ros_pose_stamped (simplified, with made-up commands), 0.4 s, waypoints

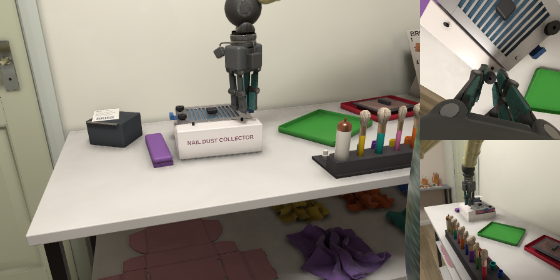R 679 -5 135, 0 0 -100, 11 -99 0, 22. Base. Camera -53 512 387, 81 -46 -37, -50 -86 -4
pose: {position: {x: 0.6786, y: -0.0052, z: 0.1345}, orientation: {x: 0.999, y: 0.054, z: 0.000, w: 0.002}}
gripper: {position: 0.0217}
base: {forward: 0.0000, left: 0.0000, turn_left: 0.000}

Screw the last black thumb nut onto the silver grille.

pose: {position: {x: 0.6916, y: -0.0155, z: 0.1343}, orientation: {x: 0.905, y: 0.425, z: -0.001, w: 0.001}}
gripper: {position: 0.0184}
